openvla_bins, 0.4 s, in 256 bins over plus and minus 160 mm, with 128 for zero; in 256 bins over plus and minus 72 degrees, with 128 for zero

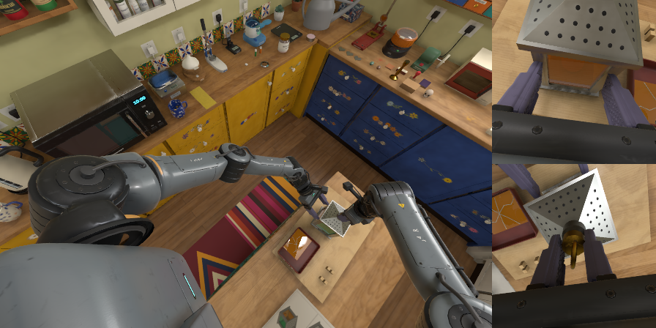R 393 204 731, 0 43 90, 81 -53 25, 27. L 341 208 847, 60 73 33, -65 69 -33, 74. Base. Camera 957, 0 -43 -90

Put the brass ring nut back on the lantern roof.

128 130 132 128 128 128 0 128 128 128 128 128 128 201 128 128 128
